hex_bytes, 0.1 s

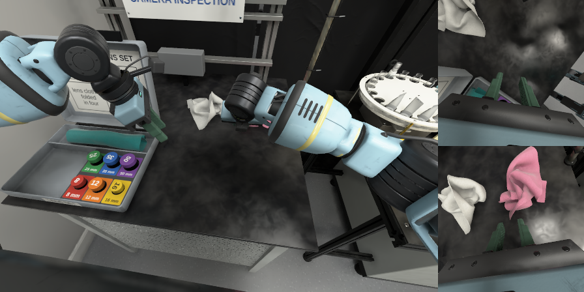R 71 393 428, 8 83 55, 99 0 -14, 29. L -146 323 322, 33 94 10, 29 0 -96, 36. Base. Head 8 50. Camera 458, 0 77 64, 100 0 0

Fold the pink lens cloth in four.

8187F88517F4762814C3C800800800800800800AD2800800800800800
